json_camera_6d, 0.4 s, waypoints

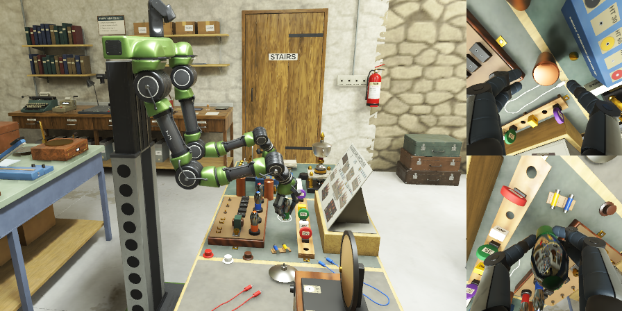R 220 238 1493, 0 96 27, -84 14 -52, 22, tips 0 -18 143, 12 21 146, -12 20 146. L 193 101 1949, 1 96 28, 74 -19 64, 71, tips 0 45 145, 12 -43 146, -12 -44 147. Base. Camera 801, -1 -96 -29
{"right": {"position": [0.220, 0.238, 1.493], "rotation": [0.535, 0.232, -0.812, -0.845, 0.141, -0.516], "gripper": 0.022, "thumb": [0.000, -0.018, 0.143], "index": [0.012, 0.021, 0.146], "middle": [-0.012, 0.020, 0.146]}, "left": {"position": [0.193, 0.101, 1.949], "rotation": [-0.669, -0.202, 0.715, 0.743, -0.189, 0.642], "gripper": 0.071, "thumb": [0.000, 0.045, 0.145], "index": [0.012, -0.043, 0.146], "middle": [-0.012, -0.044, 0.147]}, "base": [0.000, 0.000, 0.000]}

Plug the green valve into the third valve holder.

{"right": {"position": [0.119, 0.227, 1.607], "rotation": [0.534, 0.236, -0.812, -0.845, 0.108, -0.524], "gripper": 0.007, "thumb": [0.000, 0.008, 0.130], "index": [0.012, -0.003, 0.136], "middle": [-0.012, -0.004, 0.136]}, "left": {"position": [0.194, 0.108, 1.955], "rotation": [-0.670, -0.203, 0.714, 0.742, -0.197, 0.641], "gripper": 0.071, "thumb": [0.000, 0.045, 0.145], "index": [0.012, -0.044, 0.146], "middle": [-0.012, -0.043, 0.147]}, "base": [0.000, 0.000, 0.000]}
